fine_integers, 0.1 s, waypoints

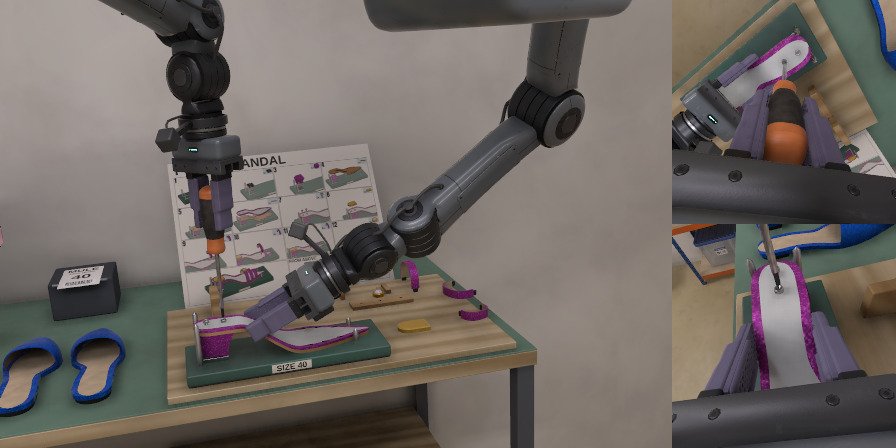R 411 41 78, 55 70 -45, 79 -61 0, 50. L 440 77 247, 1 1 -100, 99 15 1, 30. Base. Camera -415 716 504, 67 -70 -25, -74 -67 -7
41101,4074,7796,-21038,-10289,-12973,5009,43957,7699,24741,-20490,-23811,-152,2988,0,0,0

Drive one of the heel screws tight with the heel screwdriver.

41050,4019,7843,-21045,-10280,-12944,4792,43934,7722,24773,-11023,-29391,-144,2475,11,13,-3
